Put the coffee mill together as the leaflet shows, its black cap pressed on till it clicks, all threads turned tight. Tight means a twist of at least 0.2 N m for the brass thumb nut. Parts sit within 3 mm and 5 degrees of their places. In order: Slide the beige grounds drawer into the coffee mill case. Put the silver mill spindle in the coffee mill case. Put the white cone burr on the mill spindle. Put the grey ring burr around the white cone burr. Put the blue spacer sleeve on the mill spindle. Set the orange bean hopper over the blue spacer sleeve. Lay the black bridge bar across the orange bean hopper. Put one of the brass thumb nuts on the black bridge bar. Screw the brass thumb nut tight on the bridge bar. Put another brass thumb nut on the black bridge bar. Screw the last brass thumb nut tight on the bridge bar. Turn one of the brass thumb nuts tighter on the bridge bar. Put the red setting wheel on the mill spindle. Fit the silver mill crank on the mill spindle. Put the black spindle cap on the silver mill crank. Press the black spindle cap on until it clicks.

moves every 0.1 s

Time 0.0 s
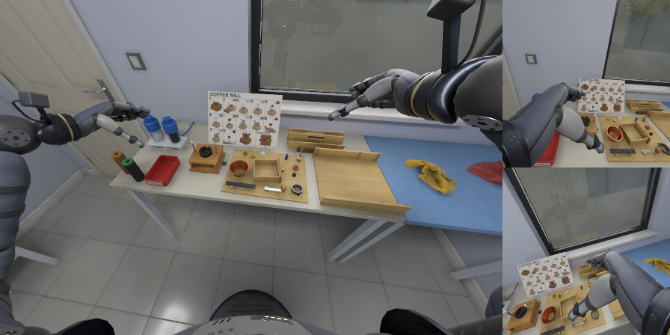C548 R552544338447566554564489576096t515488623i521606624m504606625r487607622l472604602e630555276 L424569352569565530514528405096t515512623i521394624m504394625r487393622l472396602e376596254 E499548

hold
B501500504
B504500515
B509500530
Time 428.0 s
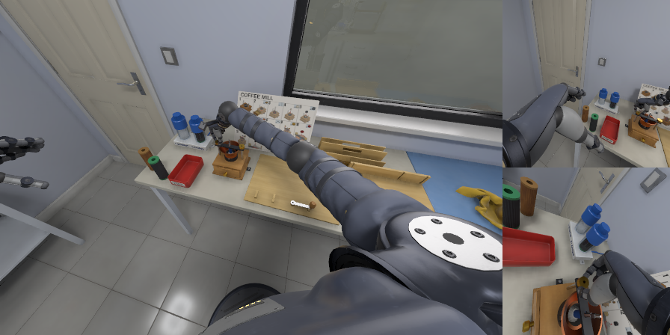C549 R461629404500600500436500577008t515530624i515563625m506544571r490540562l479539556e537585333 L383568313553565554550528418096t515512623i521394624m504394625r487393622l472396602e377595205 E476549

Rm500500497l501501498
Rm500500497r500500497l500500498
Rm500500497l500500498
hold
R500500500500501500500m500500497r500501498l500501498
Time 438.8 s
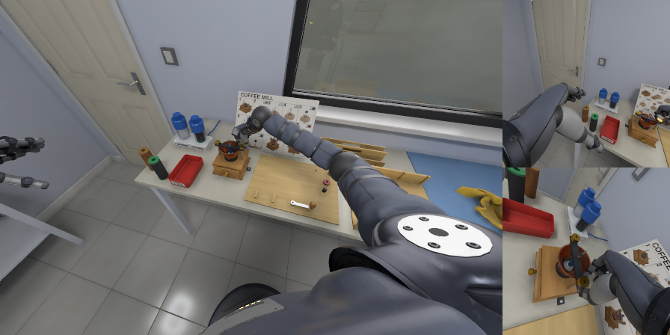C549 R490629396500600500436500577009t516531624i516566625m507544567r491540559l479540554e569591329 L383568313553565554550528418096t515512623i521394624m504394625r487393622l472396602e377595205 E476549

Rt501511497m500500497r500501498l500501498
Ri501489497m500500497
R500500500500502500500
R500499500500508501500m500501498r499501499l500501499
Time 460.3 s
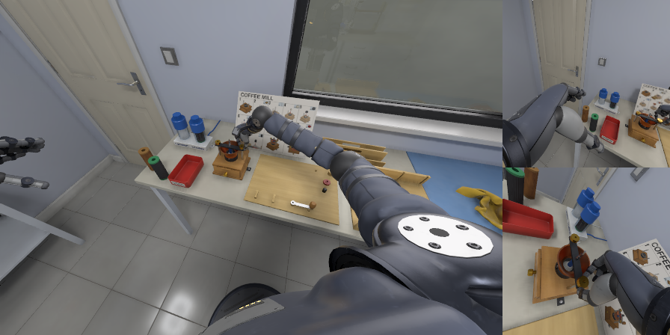C549 R490629396500600500436499577011t515529625i515567626m507543574r490540566l479539559e570591329 L383568313553565554550528418096t515512623i521394624m504394625r487393622l472396602e377595205 E476549

Rt500501500i500496499
Rt501509497i502486496m500500499r500500499l500500499
Rt502517494i503478493m500500497r500500497l501500497
Rt502521493i504475492
Rt502522492i504475491m500500497r500500497l501501497
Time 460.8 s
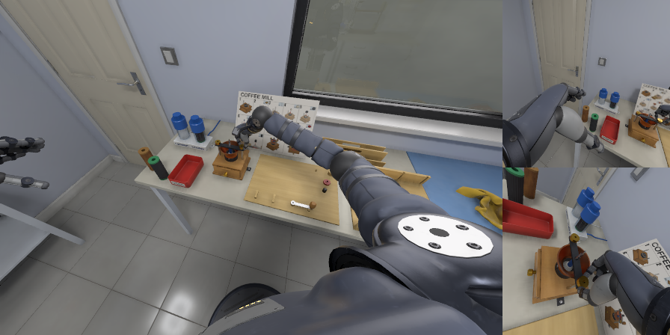C549 R490629396500600500436499577008t515530624i515565625m507543571r490540563l479539557e570591329 L383568313553565554550528418096t515512623i521394624m504394625r487393622l472396602e377595204 E476549

Rt503522492m500500497r500500497l501501497
Rt503523492i504474490m500500497
Rm500500497r500500497l500500498
Rm500500497r500500497l500500498
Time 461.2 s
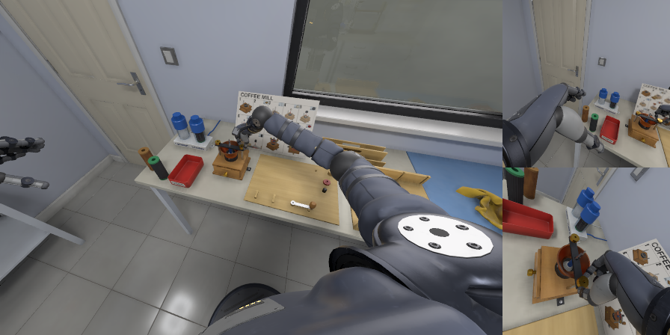C549 R490629396499600500436499577008t514531624i515565625m507543568r490540560l479540554e570591329 L383568313553565554550528418096t515512623i521394624m504394625r487393622l472396602e377595204 E476549

hold
R500500499500501500500m500500497r500501498l500501498
R500500499500508500500
R500500499499515500500
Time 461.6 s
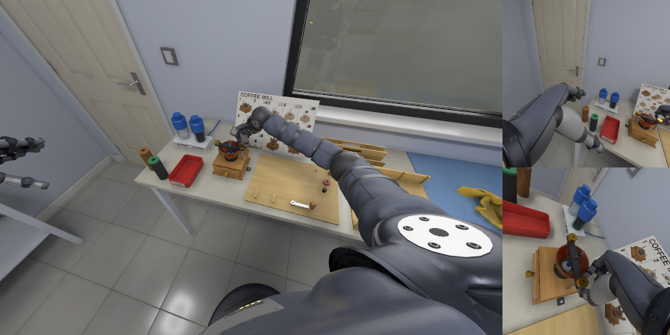C549 R490629396499600500443499582008t514531624i515564625m507543564r491541558l479541552e569591329 L383568313553565554550528418096t515512623i521394624m504394625r487393622l472396602e377595204 E476549

R500500499499518500500m500501498r499501499l500501499
R499500498500518500500
R498500498500518500500
R499500498500519499500t506523491i504476490m500501500r500501499
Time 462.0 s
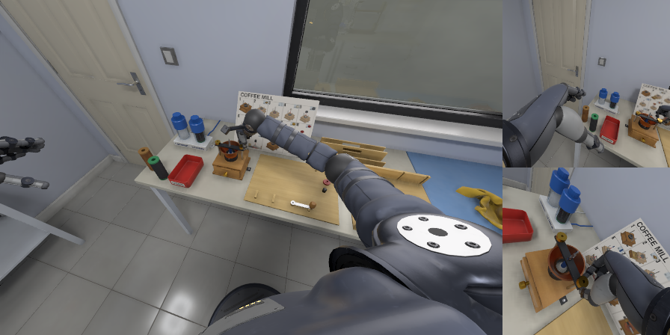C549 R490629396499600500467500594007t511531624i515563625m507544563r490542557l478541551e566593328 L383568313553565554550528418096t515512623i521394624m504394625r487393622l472396602e377595204 E476549

R499500498500519499500e489501502
R498500498500518500500t509523492r500501499
R498499499500519500500
R498499498500519500500t512523492i504477491
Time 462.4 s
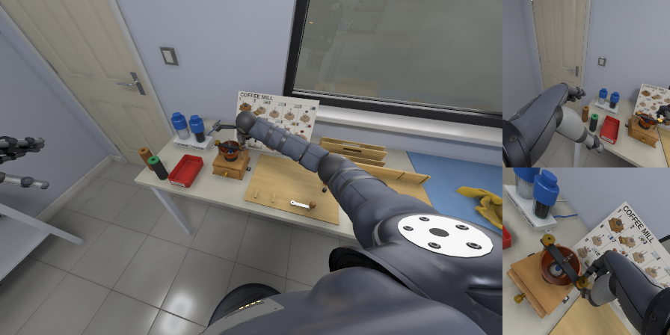C549 R490629396500600500494500600007t508531623i515563625m507545563r490543556l478541551e561594329 L383568313553565554550528418096t515512623i521394624m504394625r487393622l472396602e376595204 E476549

R498500498500519500500
R498500499500518500500
R499499499500511500500t514523491i504477491
hold
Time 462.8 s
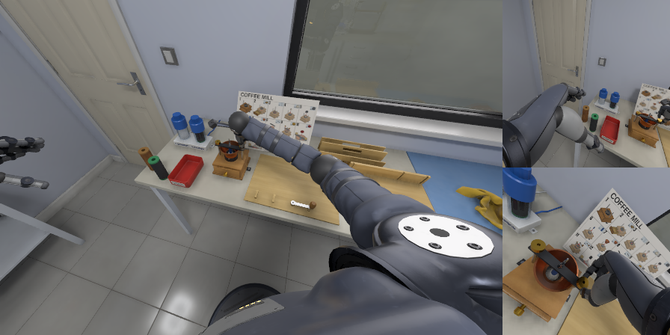C549 R491629396500600501514499599007t510531623i515562625m507545563r490543556l478541551e556595329 L383568313553565554550528418096t515512623i521394624m504394625r487393622l472396602e377595205 E476549

R498500499499501500500
hold
R494499500
Ri503480492
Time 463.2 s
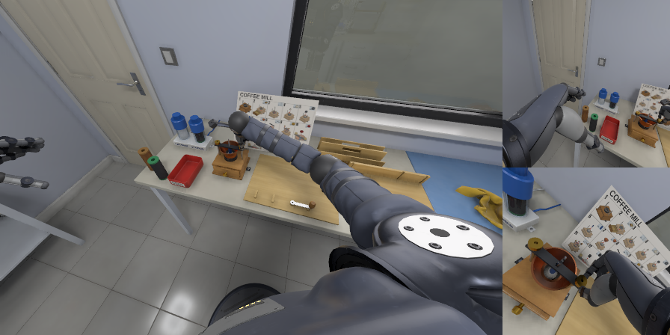C549 R491629396500600500515500599006t513532623i515562625m507545563r490543556l478541551e555594329 L383568313553565554550528418096t515512623i521394624m504394625r487393622l472396602e376595205 E476549

hold
hold
hold
hold
R498500500500500500500
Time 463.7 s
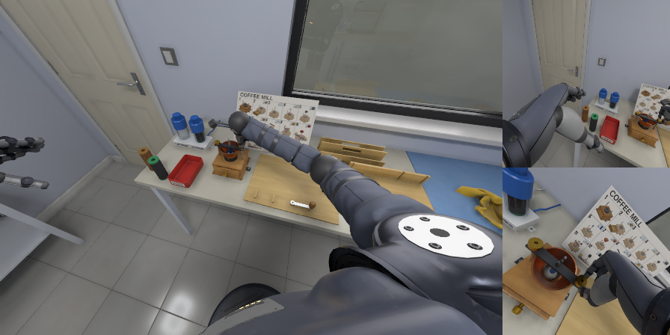C549 R491629396500600500515500599006t513532623i515562625m507545563r490543556l478541551e555594329 L383568313553565554550528418096t515512623i521394624m504394625r487393622l472396602e376595205 E476549

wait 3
Rt508520493i503482493
Rt504509498i501492498
Rt500499500i500501500
Rt500498500i500502500
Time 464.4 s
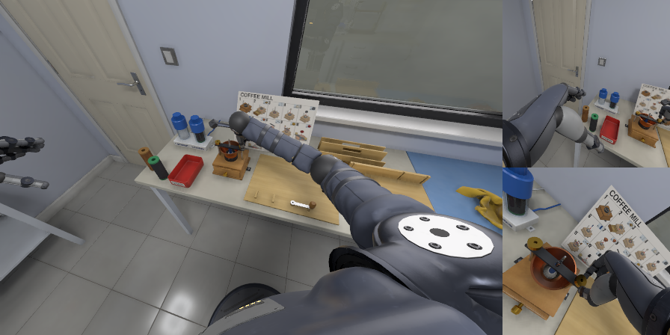C549 R491629396501600500515500599007t514531623i515562625m507545563r490543556l478541551e556595329 L383568313553565554550528418096t515512623i521394624m504394625r487393622l472396602e376595205 E476549

Rt501498500i500503500
R498500500t501497500i500503500
Rt501493500i500507500m500500502r500498502l500499502
R501500500t501491500i500508500m500498507r500498506l500498505
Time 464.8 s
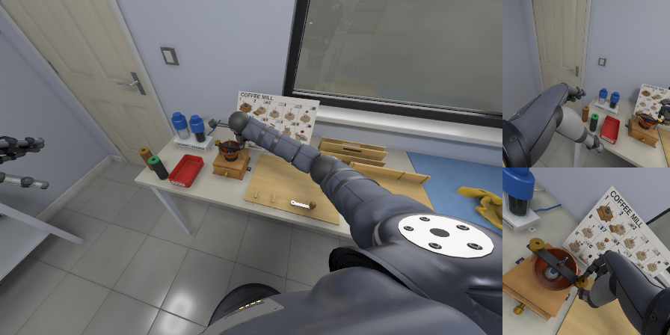C549 R491629396500600500515500599014t514527623i515567625m507545563r490542556l478541551e556595329 L383568313553565554550528418096t515512623i521394624m504394625r487393622l472396602e377595205 E476549

Rt501494501i500505501m499498507r500500505l500499504
Rm499499507r500499503
Rm499500505r500500502l501500502
Rm500500502r500500502
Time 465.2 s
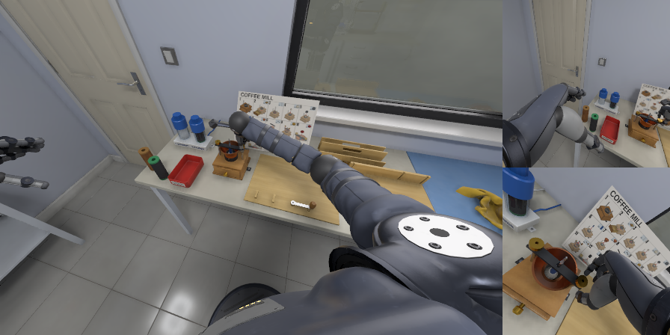C549 R491629396500600500514500599022t515521624i515573626m506543572r490541562l478540555e556595329 L383568313553565554550528418096t515512623i521394624m504394625r487393622l472396602e377595205 E476549

Rm500500502r500500502l500500502
R499500500r500500502l500500502
Rr500500502
Rr500500502
Rl500500501
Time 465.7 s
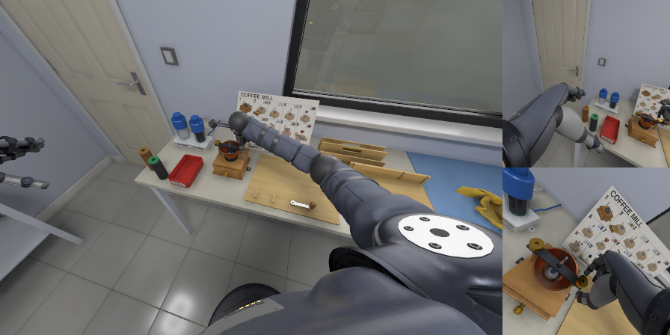C549 R491629396500600500515500599022t515521624i515572626m506543573r490541565l478540558e556595329 L383568313553565554550528418096t515512623i521394624m504394625r487393622l472396602e377595205 E476549

Rr500499501
R499499500500494500500
R497499500500487501500l501499501
R498499500500483501500
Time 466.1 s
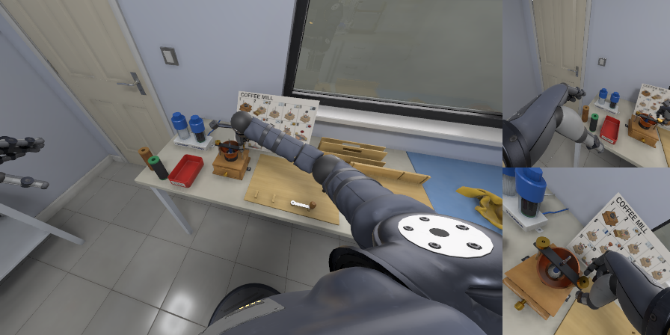C549 R490629396500600500502500600022t515521624i515572626m506543573r490540566l479539559e558594329 L383568313553565554550528418096t515512623i521394624m504394625r487393622l472396602e377595205 E476549

R500499499500482500500
R501499499500481500500
R501500500500481500500
R500500500500482501500
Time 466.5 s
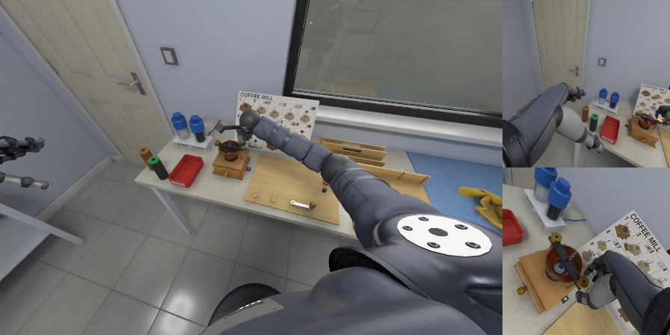C549 R490629396500600500474500596022t515521624i515572626m506543573r490540566l479539560e563594329 L383568313553565554550528418096t515512623i521394624m504394625r487393622l472396602e377595205 E476549

R501500500500482501500
R501500500500482500500
R501500500500482500500
R501500500500482500500
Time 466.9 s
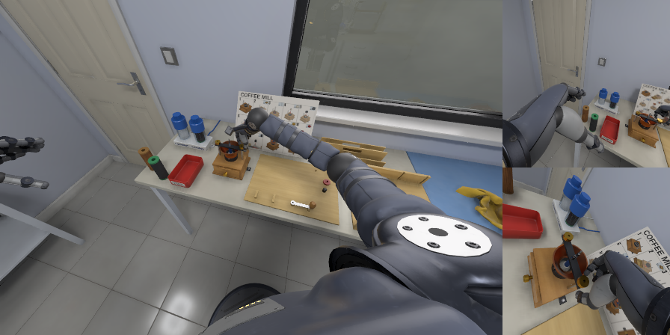C549 R490629396500600500448500586022t515521624i515572626m506543573r490540566l479539560e568592329 L383568313553565554550528418096t515512623i521394624m504394625r487393622l472396602e377595205 E476549

R501500501500482500500
R500500500500487501500e505494502
R500499500
hold
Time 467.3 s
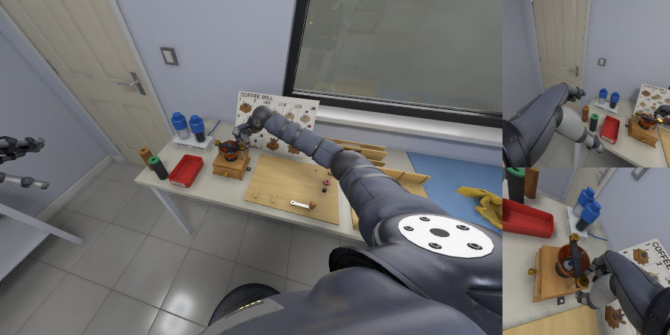C549 R490629396500600500436500577022t515521624i515572626m506543573r490540566l479539560e570590329 L383568313553565554550528418096t515512623i521394624m504394625r487393622l472396602e377595205 E476549

hold
R500500500t500505500i500493499
hold
Rt500505500i500493500
Rt500504500i499500500
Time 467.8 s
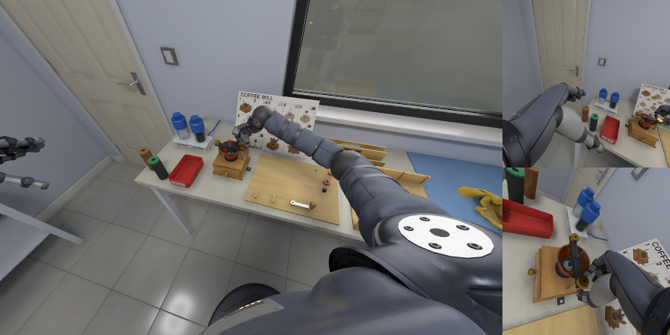C549 R490629396499600500436500577015t515526624i515568626m506543573r490540566l479539560e570590329 L383568313553565554550528418096t515512623i521394624m504394625r487393622l472396602e377595204 E476549

Rt500504500i500501500
Rt500504500
Rt500504500
Rt500504500
Rt500501499i500497499
Rt500509497i501489497m500500499r500501498l500500498
Rt501513496i502486496m500500497r500500497
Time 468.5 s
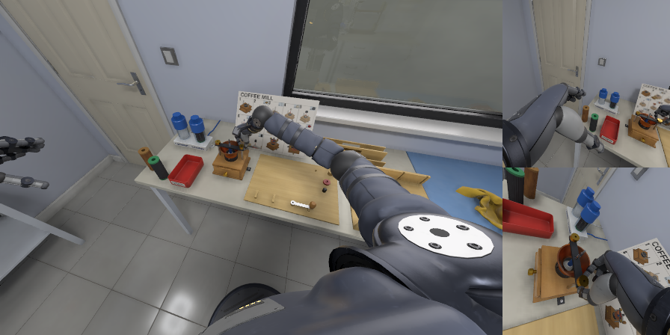C549 R491629396499600500436500577009t515531624i515567625m506543573r490540565l479539559e570590329 L383568313553565554550528418096t515512623i521394624m504394625r487393622l472396602e377595205 E476549

Rt501511497i501489497l501500497
Rm500500497r500500497l501501497
Rt501511497i501489498m500500497r500500497
Rm500500497r500500497l500500498
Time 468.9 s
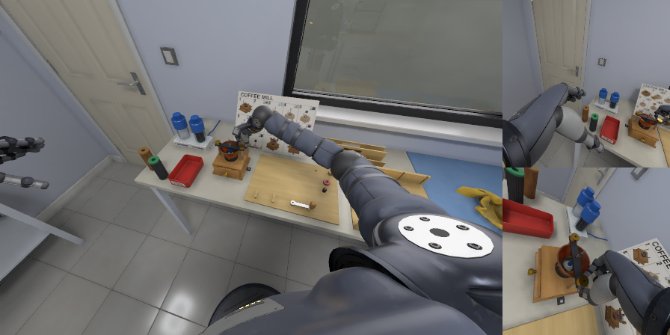C549 R491629396499600500436500577008t515531624i515567625m506543569r490540561l479540555e570590329 L383568313553565554550528418096t515512623i521394624m504394625r487393622l472396602e377595204 E476549

Rm500500497r500500497l500500498
Ri502489497m500500497l500500498
Rm500500497r500501497l500501498
hold
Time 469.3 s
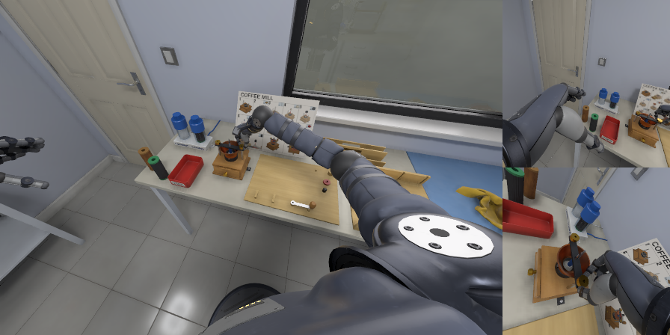C549 R490629396499600500436500577009t515531624i516566625m506543566r490540558l479540553e570590329 L383568313553565554550528418096t515512623i521394624m504394625r487393622l472396602e377595204 E476549

R500500499500502500500t501512497i501488497m500501497l500501498
R500500499500509500500t501513496r499501499
R500500499500515499500i502487496l500501499
R499500500500518499500t502510497i502490497m500501499r500501499l500501499
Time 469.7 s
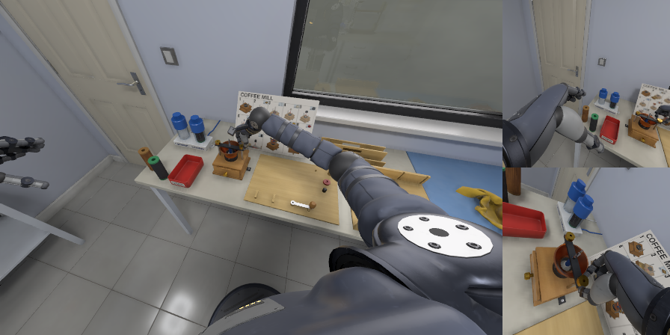C549 R491629396500600500449500586008t514532624i515566625m506544563r490541557l478541551e569591329 L383568313553565554550528418096t515512623i521394624m504394625r487393622l472396602e377595205 E476549

R499500500500519500500r500501499
R499499499500519500500t504513496i501488497
R499499499500518500500t506516495i502486496r500501499
R498500500500518500500t507519494i502484495
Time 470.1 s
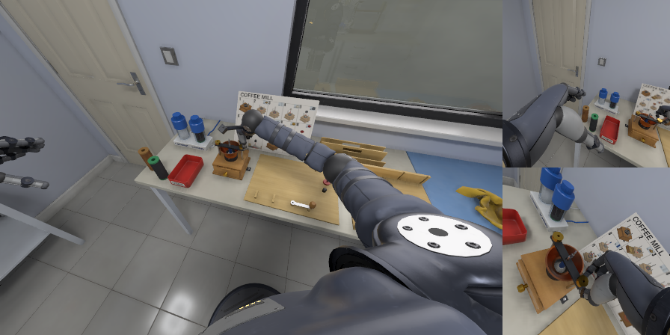C549 R490629396500600500475500597008t512532624i516565625m506545563r490542556l478542551e565593329 L383568313553565554550528418096t515512623i521394624m504394625r487393622l472396602e376595204 E476549

R498500500500518500500t508521493i503482494
R498499500500519500500t509524491i502480492
R498500500500519500500t510524491i502479492
R498500500500518499500
